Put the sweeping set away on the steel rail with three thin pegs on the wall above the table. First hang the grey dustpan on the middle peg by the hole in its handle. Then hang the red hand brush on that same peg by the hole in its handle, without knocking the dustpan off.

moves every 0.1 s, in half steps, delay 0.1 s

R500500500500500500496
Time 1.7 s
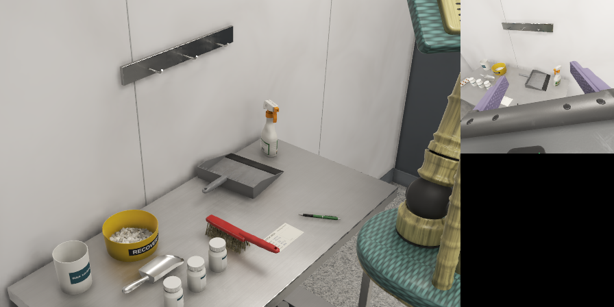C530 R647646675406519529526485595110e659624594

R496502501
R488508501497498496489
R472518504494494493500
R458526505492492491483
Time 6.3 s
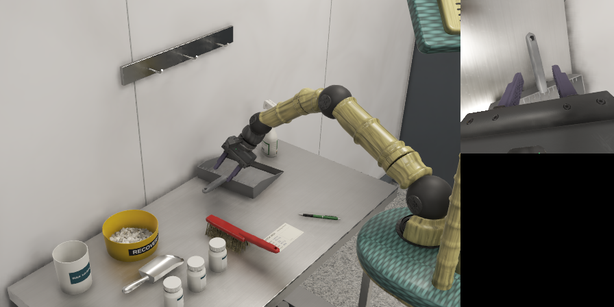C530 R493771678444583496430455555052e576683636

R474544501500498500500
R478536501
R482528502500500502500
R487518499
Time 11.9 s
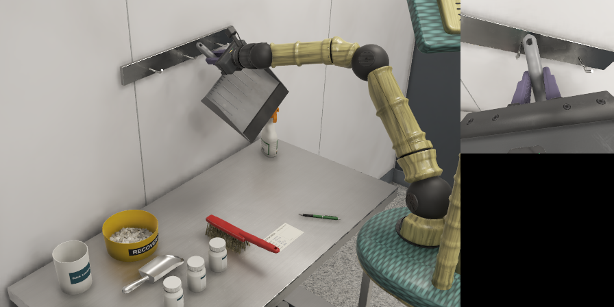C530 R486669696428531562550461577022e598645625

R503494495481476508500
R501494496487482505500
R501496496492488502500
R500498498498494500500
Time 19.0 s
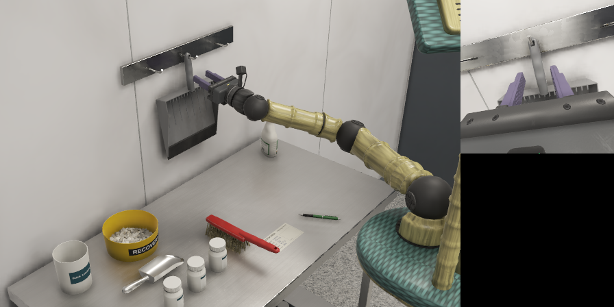C530 R480682689426487566566500575050e599713651

R543508460479500476500
R537506464481500477500
R531506471484500483503
R521504481489500488500
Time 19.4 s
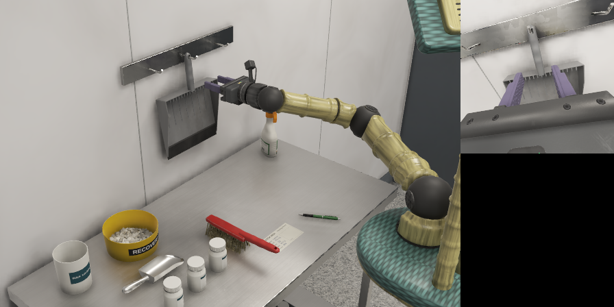C530 R489684681425508566566500575053e606702653

R512502491494500493500
R503500495
hold
hold
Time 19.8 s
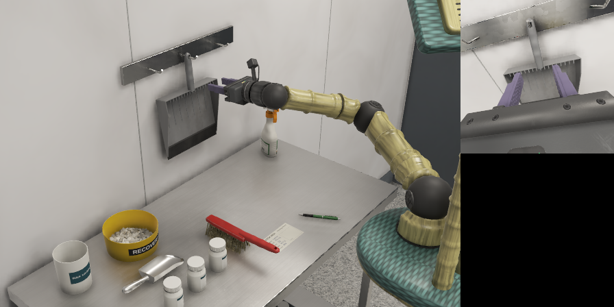C530 R490684680426512566566500575053e608700653

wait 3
R500498502
hold
R500498500
hold
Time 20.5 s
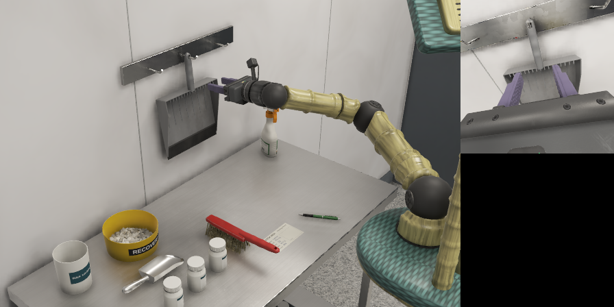C530 R490684680426512566566500575053e608700653

hold
R501500494504496499500
R503502487508492500500
R505508476514486499500
R507512466520480498500
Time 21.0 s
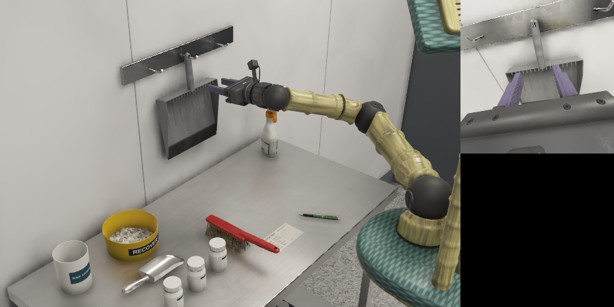C530 R491685677422509562561495579053e611702654

R509514453526472499500
R512518442534466497500
R515524434540460496500
R515530427542454495500
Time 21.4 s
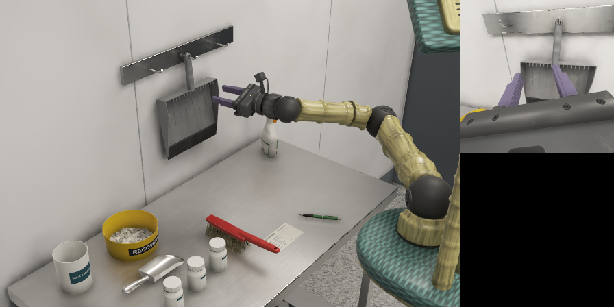C530 R493689665409497541540473587053e622707655

R515532425542452493500
R517534425541452491500
R517538427541452489500
R517542427542452487500
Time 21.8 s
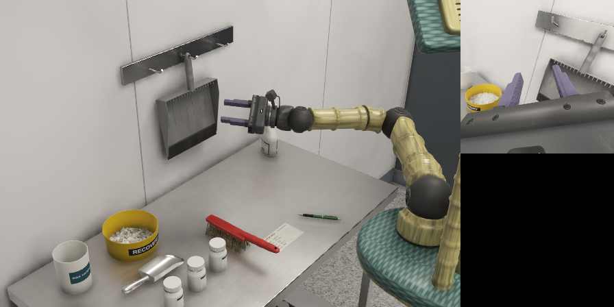C530 R497697649400495506507445583053e633706656

R518546431541452483500
R518548431539454482500
R521548432539454482500
R521550436539454480500
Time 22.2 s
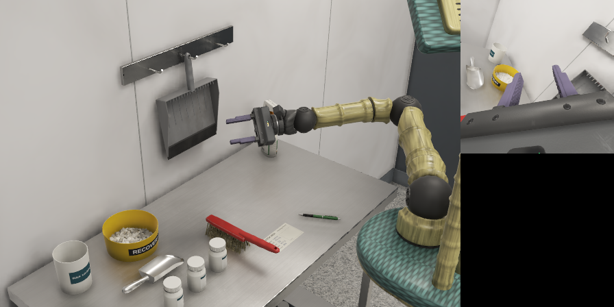C530 R501707633405511472474424559053e635693654

R520552441538454478500
R520554441540456475500
R523554442540456475500
R523554444539458473500
